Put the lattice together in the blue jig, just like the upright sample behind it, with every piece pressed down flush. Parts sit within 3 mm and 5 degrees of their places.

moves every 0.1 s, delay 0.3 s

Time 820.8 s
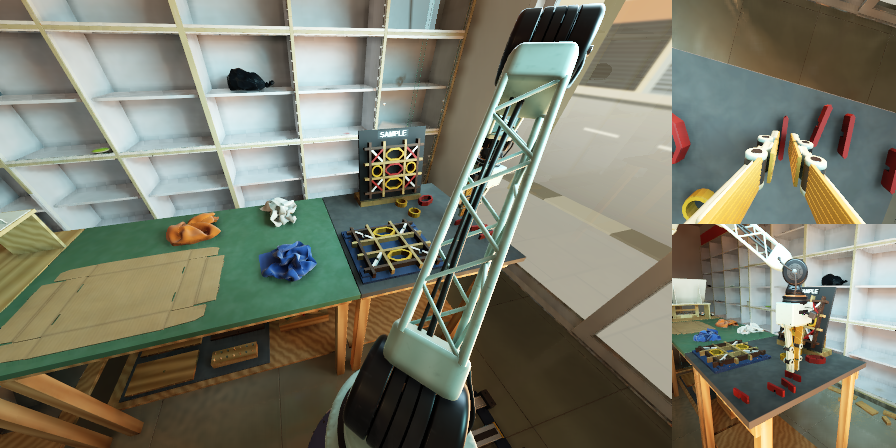C538 R651647463500600500538500408018e596499380

R499512501
R499512500
R500510500
R500507500
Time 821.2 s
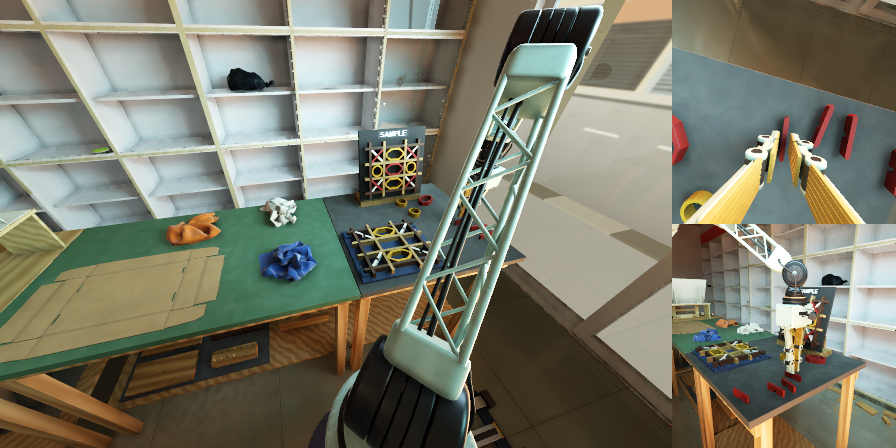C538 R651649463500600500538500408018e597500381

hold
hold
R500500500500500500482
hold
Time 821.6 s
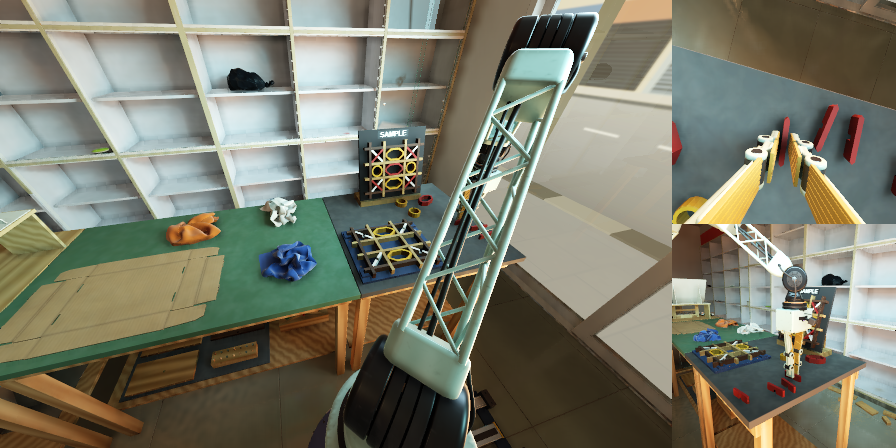C538 R651652463500600500539500408018e597501381

hold
hold
hold
hold
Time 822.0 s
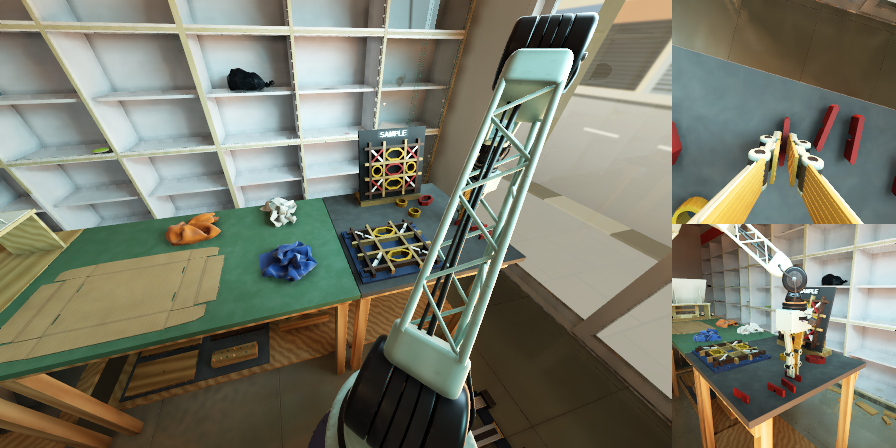C538 R651652463500600500539500408008e597501381

R500499500
R500494500
R500486500
R497474499500501500500
R491467498500503500500
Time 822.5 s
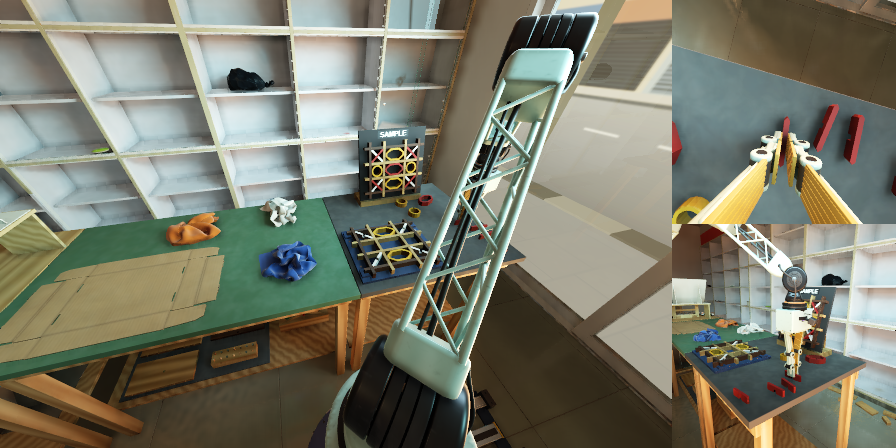C538 R651652463500600500539500408008e597501381

R476469494500508500500
R462479490499513501500
R451489486499517501500
R447494485499519501500
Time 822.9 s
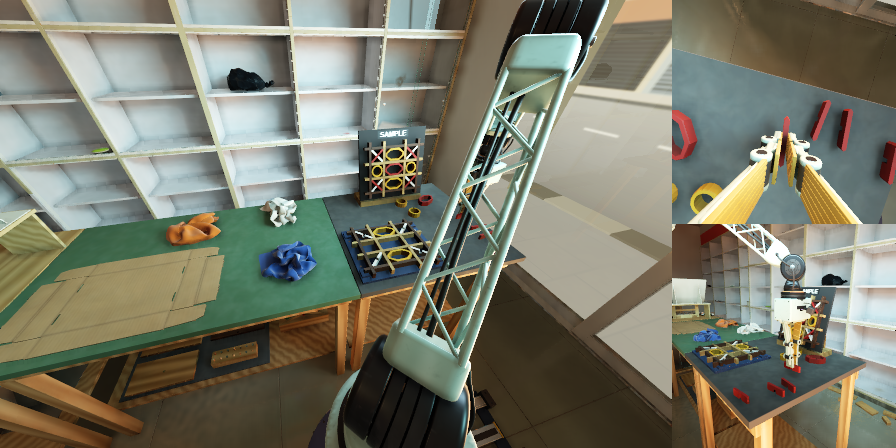C538 R644639461500600501531501405008e592493376

R445498485499519501500
R445499485498519501500
R445500485498519502500
R445500484499519502500
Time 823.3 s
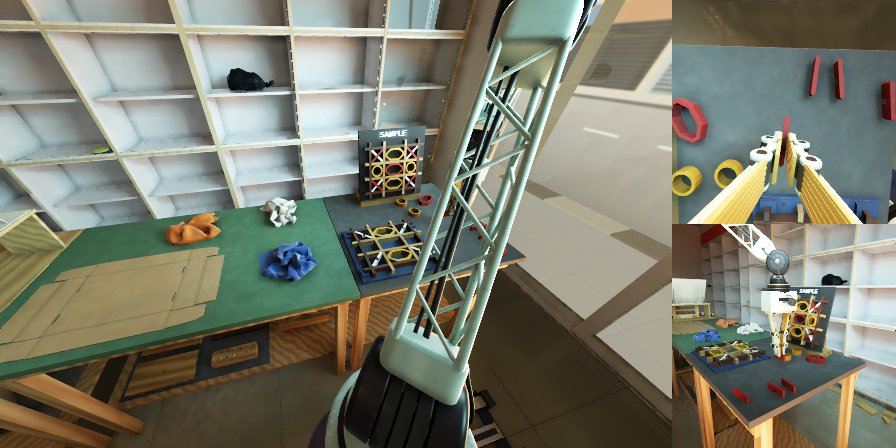C538 R625637456501600501508501400008e579482371

R445500484499519502500
R445500485499519502500
R446501486499519502500
R449502486499518502500
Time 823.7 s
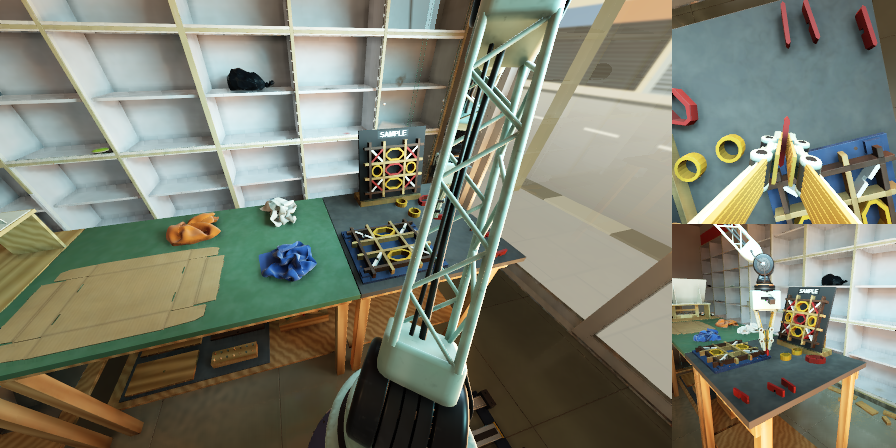C538 R603637449502600501480501402008e567475367

R456505488499515502500
R465509490499512502500
R478512494499508502500
R490511497
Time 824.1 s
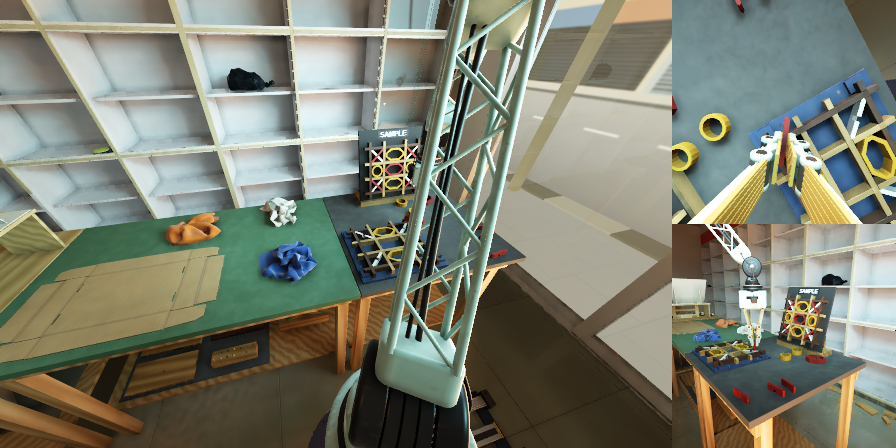C538 R580638443502600500454501411008e556470364

hold
R500503500
hold
hold
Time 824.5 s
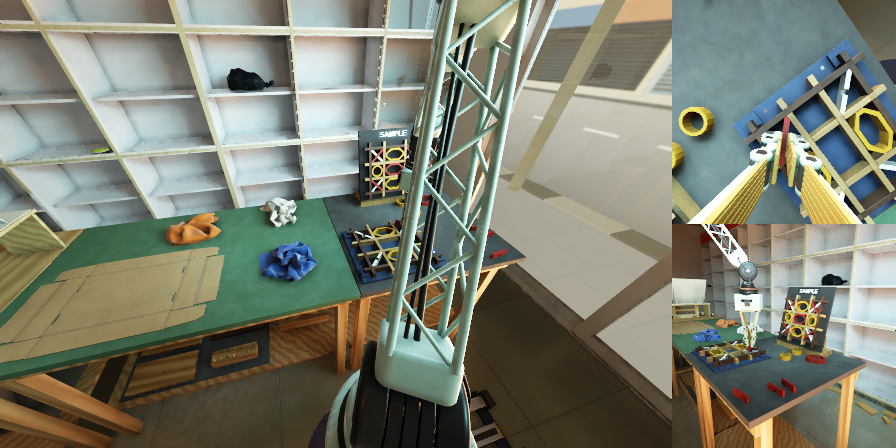C538 R576642442500600499450500414008e554470366

R500501501
R499503502
R499506501
R500508501
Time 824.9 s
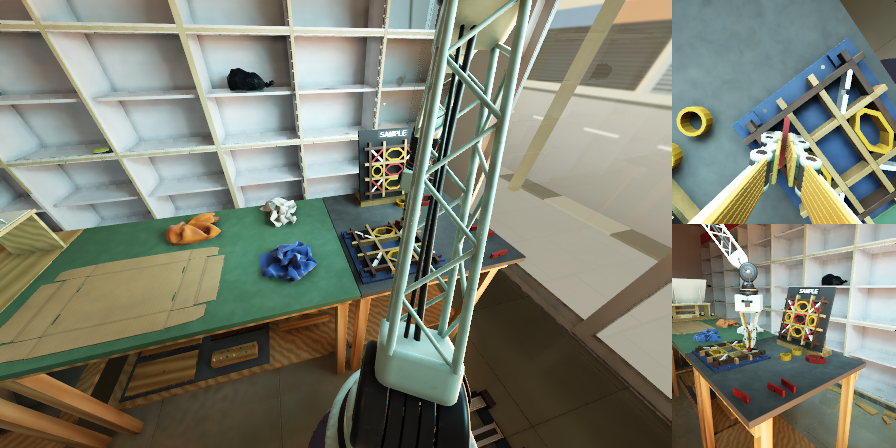C538 R576642442500600500450500414008e554470366

R500508500
R500507500
R500507500
R500508500
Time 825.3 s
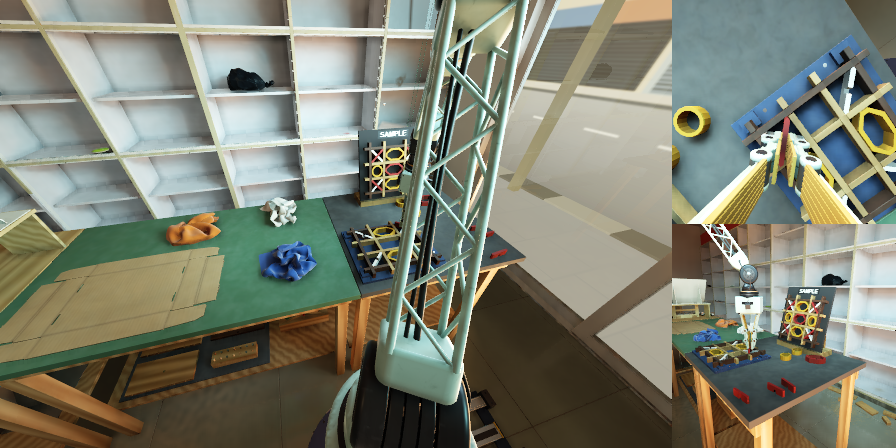C538 R576645442500600499450499414008e554472368

hold
hold
R500503500500500500510
R500503500500500500507
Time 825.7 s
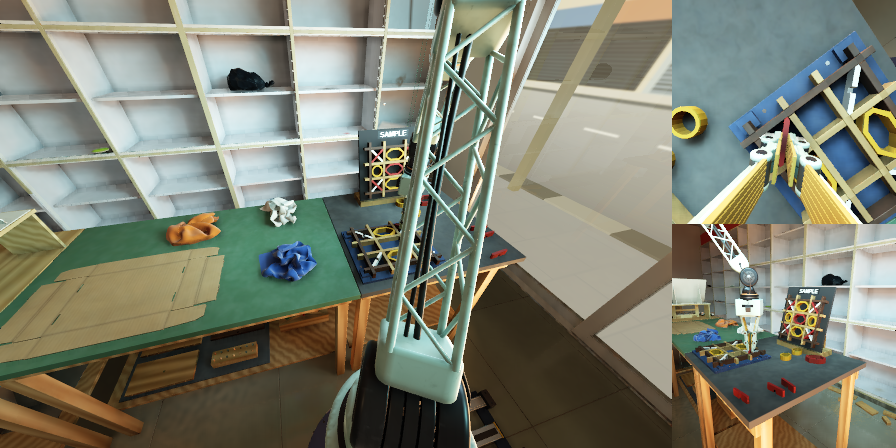C538 R576647442500600500450500414008e555473369

hold
hold
R500503500500500500495
hold
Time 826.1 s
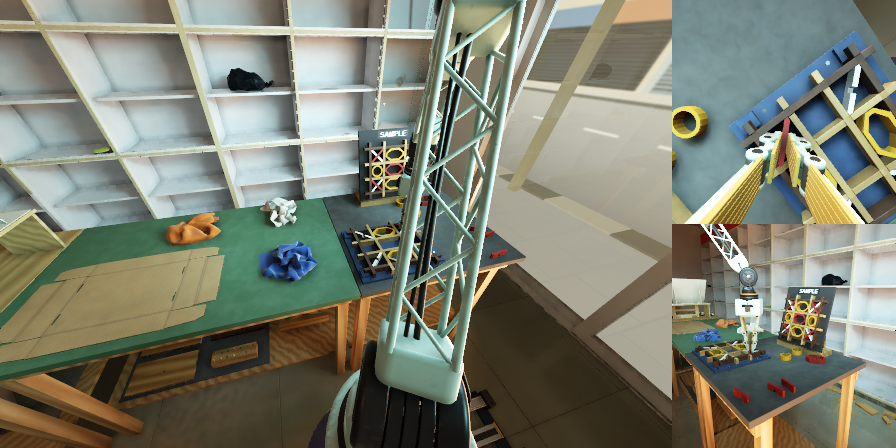C538 R576647442500600500450500414017e555473369

R500503500500500500495
hold
hold
hold
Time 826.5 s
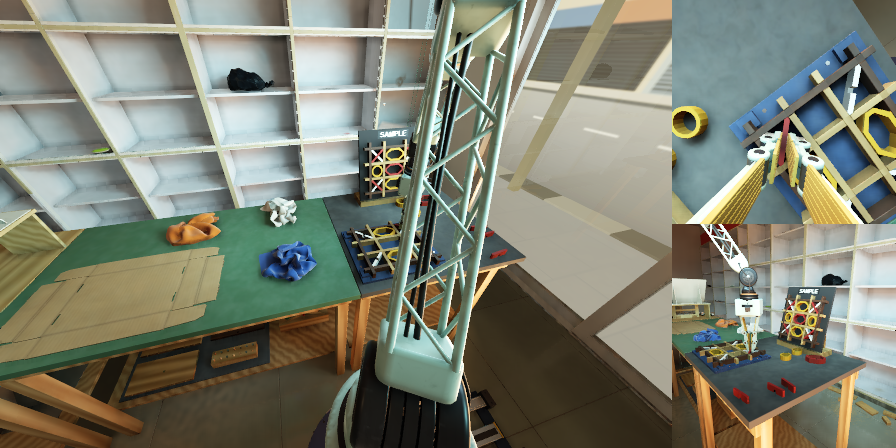C538 R576647442500600500450500414012e555473369

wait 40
R500502500
R500496500
R500490500500500500493
R500490500500500500486
hold
hold
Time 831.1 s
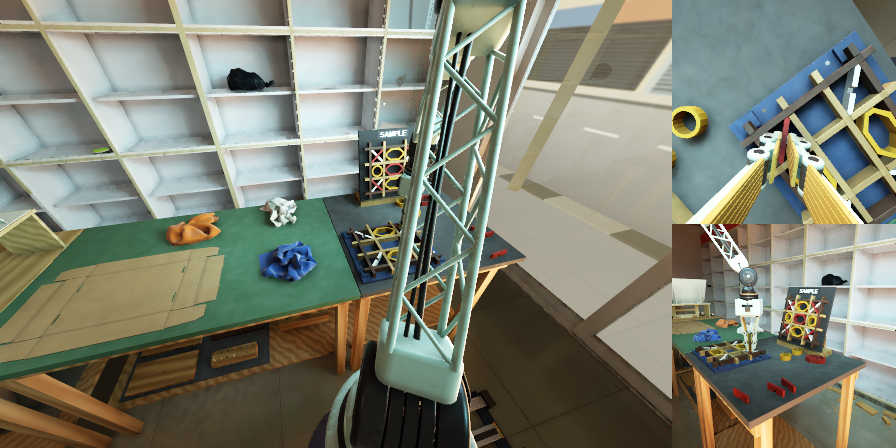C538 R576646442500600500450500414013e554472368

R500502500
R500505500
R500510500
R500510500
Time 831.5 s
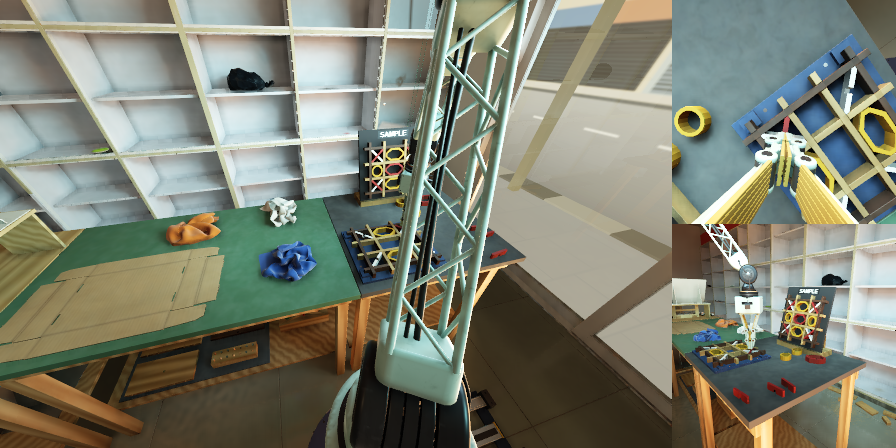C538 R576644442500600500450500414000e554471367

R500507500
R500503500
hold
hold
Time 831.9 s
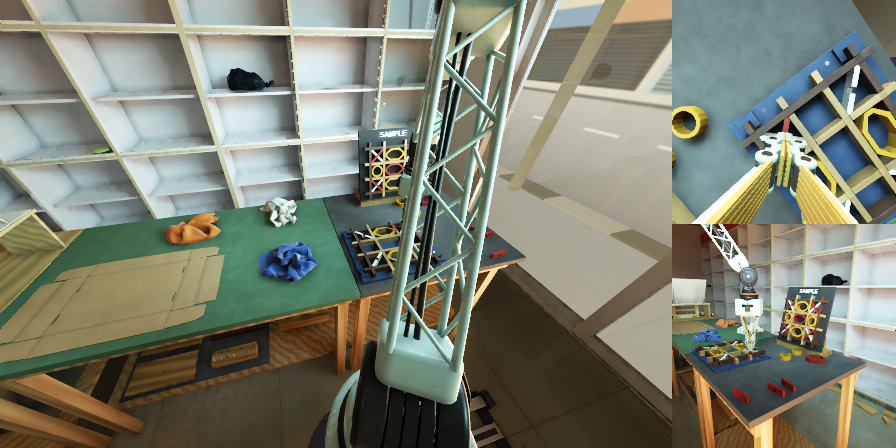C538 R576648442500600500450500414000e555473369

R501497500
R504491499500499500500
R515486494500496500500
R529485489500492500518
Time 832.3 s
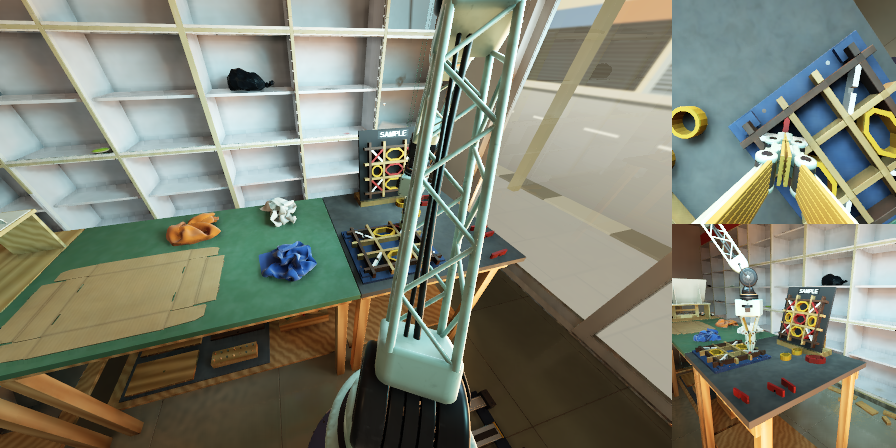C538 R576647442500600500450500413000e555473369

R541490484500488500500
R547495482499486500500
R550499481499485500500
R552500480499485500500
